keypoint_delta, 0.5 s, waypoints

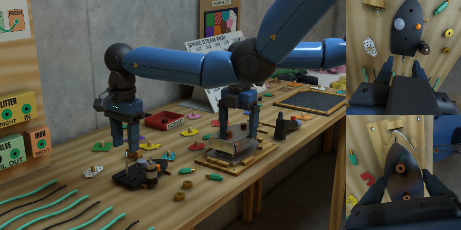R 183 449 1159, 0 100 0, 77 0 -64, 90. L -129 422 997, 1 100 0, 76 0 -65, 48. Base. Camera 536, -1 33 95, 100 2 0

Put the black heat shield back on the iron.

R500512500507500493492500506 L500500500 B500500500
